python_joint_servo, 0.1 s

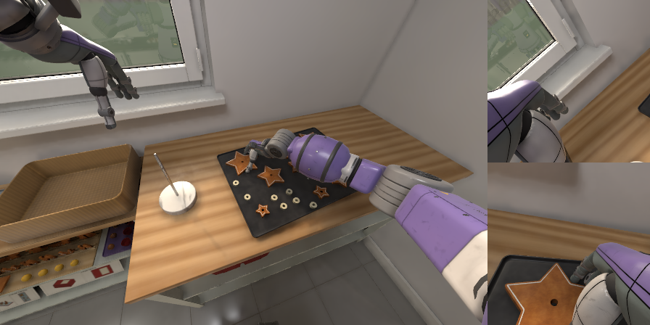R joints 74 35 -70 81 45 -43 61, 605 -81 17, 1 40 -91, 100 -3 0, 59, tips 16 -4 124, 15 96 125, 6 44 74, -10 40 66. L joints 97 48 -42 117 64 -108 51, 481 197 345, 0 0 -100, -100 0 0, 96, tips 15 12 123, 21 -106 124, 4 -106 125, -13 -107 122. Torso joints 478. Base. Camera 141 -10 508, 68 -9 -73, -13 -99 0
right.servo_j([1.290, 0.603, -1.221, 1.421, 0.788, -0.756, 1.061])
right.gripper.move(0.059)
right.move_thumb(0.016, -0.004, 0.124)
right.move_index(0.015, 0.096, 0.125)
right.move_middle(0.006, 0.044, 0.074)
right.move_ring(-0.010, 0.040, 0.066)
left.servo_j([1.698, 0.844, -0.739, 2.048, 1.125, -1.890, 0.897])
left.gripper.move(0.096)
left.move_thumb(0.015, 0.012, 0.123)
left.move_index(0.021, -0.106, 0.124)
left.move_middle(0.004, -0.106, 0.125)
left.move_ring(-0.013, -0.107, 0.122)
torso.move(0.478)
base.move(0.000, 0.000, 0.000)

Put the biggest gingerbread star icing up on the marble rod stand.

right.servo_j([1.286, 0.603, -1.220, 1.424, 0.778, -0.755, 1.068])
right.gripper.move(0.041)
right.move_thumb(0.015, 0.001, 0.124)
right.move_index(0.015, 0.088, 0.122)
left.servo_j([1.700, 0.843, -0.739, 2.047, 1.125, -1.890, 0.896])
